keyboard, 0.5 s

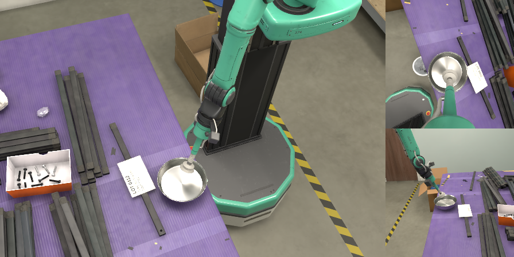R 61 1203 670, -27 89 -36, -95 -31 -9, 40. Camera 1286, 5 83 56, 100 -6 0

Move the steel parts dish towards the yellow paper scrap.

> d13 r41 w18 k5 j3
